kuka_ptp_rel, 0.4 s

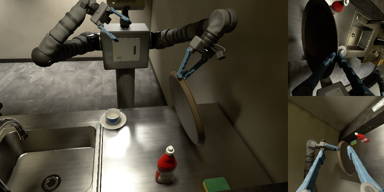R joints 94 34 -34 132 -150 111 65, 452 -57 516, 79 57 -23, 24 -64 -73, 76. L joints 122 31 -102 55 -84 117 -7, 625 181 376, 2 -48 -88, 3 -88 48, 4. Camera 1244 -113 772, -77 17 -61, 18 98 5

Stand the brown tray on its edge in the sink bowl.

R: PTP_REL {A1 7.26, A2 1.30, A3 -8.18, A4 -4.18, A5 0.45, A6 1.10, A7 16.71}
R: GRIP(64.9)
L: PTP_REL {A1 0.18, A2 7.28, A3 6.16, A4 11.29, A5 2.99, A6 -13.22, A7 23.33}
L: GRIP(0.0)
